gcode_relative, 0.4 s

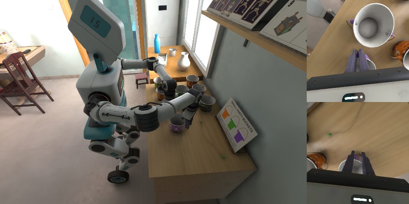R 549 -203 105, 5 7 -100, -64 -76 -9, 24. L 440 -93 88, 0 0 -100, 65 76 0, 10. Base. Camera 316 -736 799, 2 75 -67, 100 -7 -4

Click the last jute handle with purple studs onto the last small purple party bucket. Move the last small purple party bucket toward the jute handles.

T1 G91 G1 X-2.0 Y-29.7 Z28.2
T2 G91 G1 X1.1 Y2.6 Z25.9 A0.0 B0.0 C0.5 S0.0
